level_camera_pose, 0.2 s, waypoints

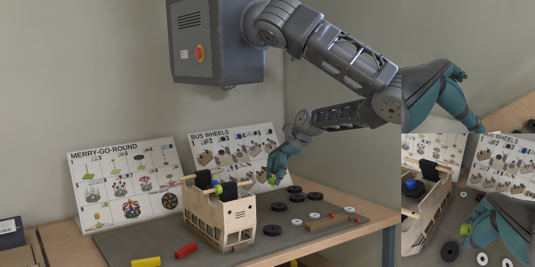R 212 414 1268, -27 92 -27, -42 14 90, 12, tips 15 29 124, 15 66 125, 7 45 63, -10 44 55. L 406 37 1625, 0 100 0, -89 0 -45, 96, tips 15 12 123, 21 -106 124, 4 -106 125, -13 -107 122. Base. Camera 589, -1 19 98, 100 6 0
R553604567473592473458514590012t500500500i500500500m500500500r500500500 L601509656500600500411500455096t500500500i500500500m500500500r500500500 B500500500

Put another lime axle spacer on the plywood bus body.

R547601562460585466458516589000t501509498i501491498 L602509656
